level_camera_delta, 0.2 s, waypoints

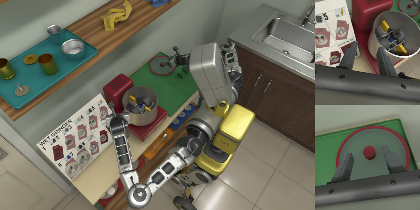R 62 1270 1286, -64 58 51, 62 -1 79, 60. L -195 1023 666, -13 64 76, 98 0 17, 40. Base. Camera 1348, 0 82 57, 100 0 0

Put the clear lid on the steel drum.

R488521509 L500500500 B500500500
